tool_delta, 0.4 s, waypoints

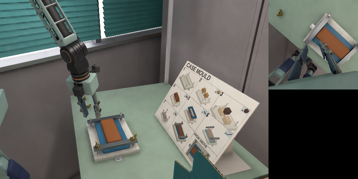R -178 463 769, 8 97 23, 96 -1 -27, 44. Base. Camera 568, 0 42 91, 100 1 0

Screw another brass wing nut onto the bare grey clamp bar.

R614409538498525506500 B500500500
